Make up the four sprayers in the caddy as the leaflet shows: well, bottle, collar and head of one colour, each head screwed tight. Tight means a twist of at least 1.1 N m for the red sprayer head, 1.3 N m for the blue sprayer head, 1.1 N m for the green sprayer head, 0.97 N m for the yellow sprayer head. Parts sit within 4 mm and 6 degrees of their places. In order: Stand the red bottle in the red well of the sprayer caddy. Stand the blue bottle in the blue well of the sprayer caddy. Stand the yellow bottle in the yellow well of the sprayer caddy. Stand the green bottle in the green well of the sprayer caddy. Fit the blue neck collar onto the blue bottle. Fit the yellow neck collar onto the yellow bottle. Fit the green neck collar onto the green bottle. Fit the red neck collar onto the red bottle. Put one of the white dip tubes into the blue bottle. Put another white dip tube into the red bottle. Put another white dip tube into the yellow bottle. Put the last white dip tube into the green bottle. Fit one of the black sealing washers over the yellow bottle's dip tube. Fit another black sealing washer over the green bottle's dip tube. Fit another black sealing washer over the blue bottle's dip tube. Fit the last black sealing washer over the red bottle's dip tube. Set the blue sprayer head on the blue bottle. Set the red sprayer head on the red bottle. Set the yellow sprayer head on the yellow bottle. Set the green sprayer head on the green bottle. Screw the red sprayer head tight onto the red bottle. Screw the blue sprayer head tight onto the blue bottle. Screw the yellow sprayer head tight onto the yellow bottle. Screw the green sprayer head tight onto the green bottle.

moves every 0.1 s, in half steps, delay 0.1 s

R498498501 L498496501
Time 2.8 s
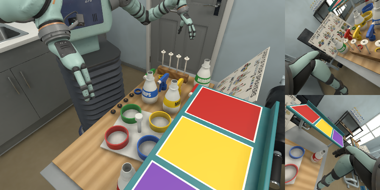C541 R464564337500600500559500420081t513490603i518589604m503589605e375524357 L562595496500600500441500580080t513510603i518411604m503411605e504589558

R498500501
R497506499e500502500 Le504502502
R497514499e500506500 Le508504504
R496520501e499512498 L496494501e512504507
R498524501e501518497 Le514504510
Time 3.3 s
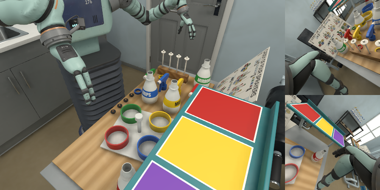C541 R464567337500600500559500420081t513490603i518589604m503589605e375525357 L562595496500600500441500580080t513510603i518411604m503411605e505589559

R498530501e502526496 L498496501e516506509
R498532501e501532494 Le516506509
R497534499e501532494 Le516504509
R496534501e500532493 Le514506507
R496536501e500534493 Le513506506
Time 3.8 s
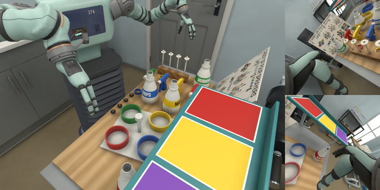C541 R464577337500600500559500420081t513490603i518589604m503589605e375532356 L562595496500600500441500580080t513510603i518411604m503411605e509590561

R497534502e503532493 Le513506506
R498528501e502534492 Le513508506
R498524501e500532493 L498498501e512508504
R497518502e501522494 Le508506502
R497512502e501514497 Le504504499
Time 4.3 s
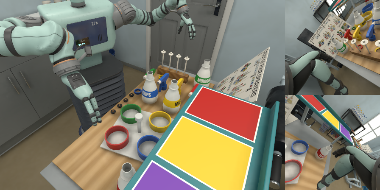C541 R464586337500600500559500420081t513490603i518589604m503589605e375541354 L562595496500600500441500580080t513510603i518411604m503411605e512592563

R497504502e501508497 L497498502e503504501
R495500503
hold
hold
hold
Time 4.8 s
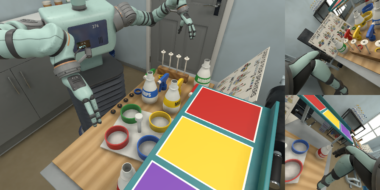C541 R464587337500600500559500420081t513490603i518589604m503589605e374543353 L562595496500600500441500580080t513510603i518411604m503411605e513593563

hold
hold
hold
Li501500500m501500500
Li502500500
Lm502500500
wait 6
Ri501500500m501500500
Ri502500500
Rm502500500
hold
hold
hold
hold
B500498501
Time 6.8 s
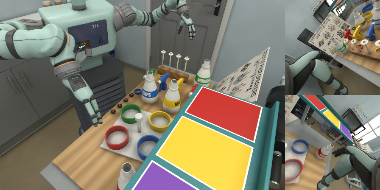C541 R464587337500600500559500420081t513490603i520589604m505589605e375543353 L562595496500600500441500580080t513510603i520411604m505411605e513593563

B501491507
B502480517
B504467526
B506456535
B507448542
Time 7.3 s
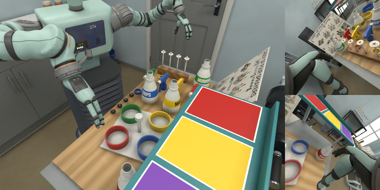C541 R465587335499600500563500423081t513490603i520589604m505589605e374543345 L555596498499600500437500578080t513510603i520411604m505411605e502593561

B508442546
B509439548
B509440547
B508444545
B507450540
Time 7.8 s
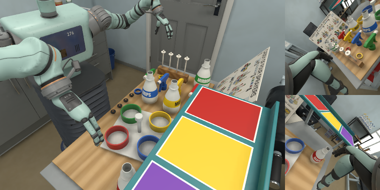C541 R466587320500600500576500435081t513490603i520589604m505589605e376543316 L526595496500600500424500565080t513510603i520411604m505411605e465593550

B505459533
B504470524
B502482514
hold
hold
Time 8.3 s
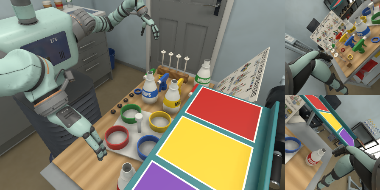C541 R469588310500600501583500444081t513490603i520589604m505589605e380543297 L509594492500600500418500557080t513510603i520411604m505411605e441593540

hold
hold
hold
hold
hold
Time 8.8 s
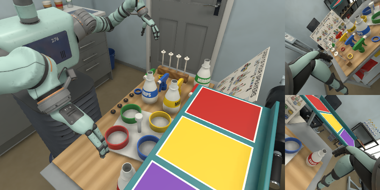C541 R469587312500600500583500444081t513490603i520589604m505589605e380543297 L509595494500600500417500556080t513510603i520411604m505411605e441593541

R498496501
hold
hold
R504496521540500488500t500504501i500493501m500496500 L497482488500502500500
R509496542581502477500t500509501i500487501m500490500 L496468469500506500500t500498501i500505501m500503500
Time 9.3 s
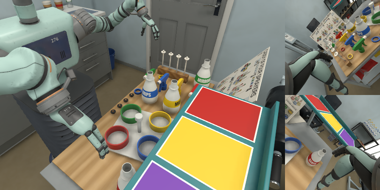C541 R469587312500600500583500444081t513490603i520589604m505589605e380543297 L509595494500600500417500556080t513510603i520411604m505411605e441593541

R510490544593506477500t500511501i500486501m500488500 L497470437500518500500t500492501i500511501m500508500
R508482541595510480500t500513500i500489500m500488500 L497478413500532500500t500488501i500514501m500512500
R508476538594512483500t500511500i500489500m500488500 L499486405500540500500t500488501i500512500m500512500
R508472533592514487500t500512500i500490500m500488500 L497492401499542498500i500511500m500512500e572478474
R506468527595516492500t500505500i500498500m500498500 L497496401499542498500t500494499i500510500m500512500
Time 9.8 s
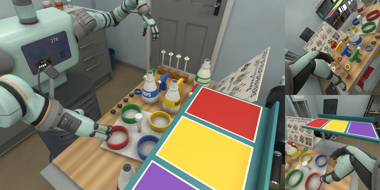C541 R473583325519567572581530450056t513504604i520571606m505574605e372558294 L509589475499600501432499573065t513501605i520425606m505421605e454584540

R506464523602518495500t501515499i500494499m500493499 L496496400497542499500t500497498i500504500m500511500
R504464517603518499500t500503500i500498500m500496500 L497500398497542499500t500493499i500504500m500505500
R503464508600518503500t500506499i500496499m500496499 L497502398497542499500t500501500m500501500
R504466502600518506500t501516497i499491499m500490498 L497506398497542499500t500492500i500507499m500504499
R503468498599518509500t500498500i500501500m500499500 L497508398497542499500t500498500i500501500m500502500e567442446
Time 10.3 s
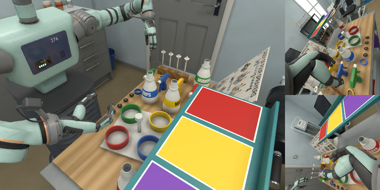C541 R476572332535485592576562481037t513516604i520564605m505565605e369578294 L509590447500600502466498594045t513492605i520434606m505434605e473572530

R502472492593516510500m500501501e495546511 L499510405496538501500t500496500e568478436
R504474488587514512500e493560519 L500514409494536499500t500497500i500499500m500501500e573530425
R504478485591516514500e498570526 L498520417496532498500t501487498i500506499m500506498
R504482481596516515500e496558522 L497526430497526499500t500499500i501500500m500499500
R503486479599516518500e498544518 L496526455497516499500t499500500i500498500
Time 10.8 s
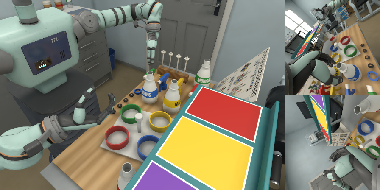C541 R478563327553427543569566529038t513514604i520565605m505564605e366595299 L509595422500600501500499600036t513486605i520437605m505437605e492569512

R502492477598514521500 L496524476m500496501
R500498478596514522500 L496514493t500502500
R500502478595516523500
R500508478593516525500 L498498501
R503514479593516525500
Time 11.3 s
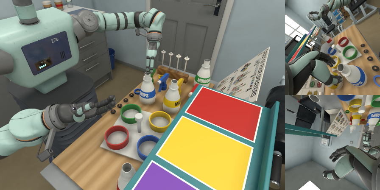C541 R480562318568436464566533568039t513514604i520565605m505565605e367603302 L509600415500600500507500600038t513486604i520435605m505435605e495576506

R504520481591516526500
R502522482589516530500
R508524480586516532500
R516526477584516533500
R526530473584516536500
